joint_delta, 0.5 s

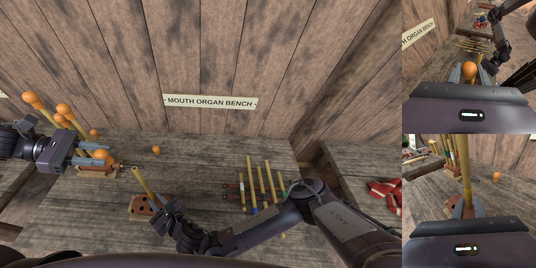R joints 49 11 -126 103 51 -42 43, 316 191 129, 59 71 -38, 77 -64 0, 23. L joints -49 68 57 114 -74 50 30, 357 306 351, 18 -89 -41, -98 -20 1, 36. Torso joints 825. Base. Camera 132 11 733, 65 5 -76, 8 -100 0

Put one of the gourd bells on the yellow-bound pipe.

R603739504709265513625507 L531555436551556595518464 B500500500
